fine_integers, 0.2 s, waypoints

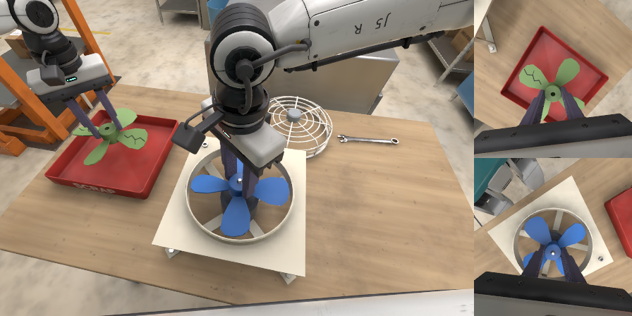R 359 -24 127, 0 0 -100, 81 58 0, 42. L 551 294 101, 0 0 -100, -49 87 0, 42. Base. Head -4 53. Camera 144 -5 492, 60 -4 -80, -7 -100 0
35888,-2425,12694,14383,27914,1,4181,55065,29354,10092,-7940,30382,-45,4180,0,0,0,-673,9269

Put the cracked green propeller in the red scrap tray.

35910,-2424,11919,14508,27897,94,2346,55101,29343,10214,-7940,30375,-63,2311,-5,15,-1,-661,9267
